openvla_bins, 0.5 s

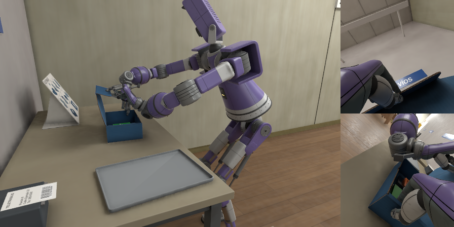R -248 -2 1301, -14 98 16, 29 20 -94, 0, tips 15 38 123, 16 56 125, 7 45 63, -10 43 56. L -306 -105 1117, -99 7 -13, 3 96 29, 0, tips 14 -42 124, 16 -54 125, 7 -45 62, -10 -44 56. Base. Camera 1230, -1 -96 -29

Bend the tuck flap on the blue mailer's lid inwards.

128 128 128 128 128 128 1 128 128 128 128 128 128 128 128 128 128 128 128 132 97 120 128 128 128 0 128 128 128 128 128 128 128 128 128 128 128 128 128 128 128
